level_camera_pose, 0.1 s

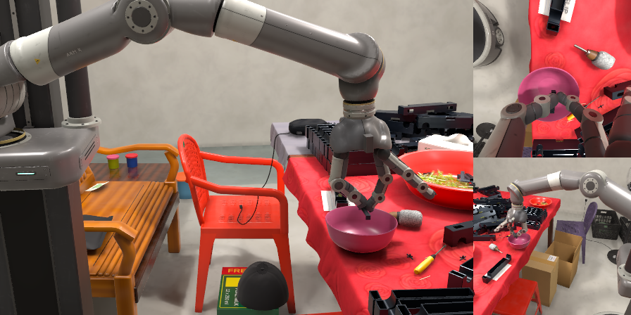R 240 419 999, 7 100 0, 99 -7 7, 0, tips 0 0 169, 30 126 156, 0 17 181, -30 126 156. Camera 514, -1 31 95, 100 2 0
R560605500507600500599493507000t500500500i500500500m500500500r500500500

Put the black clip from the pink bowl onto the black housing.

R560601500507600501599493507000t500502499m500496500
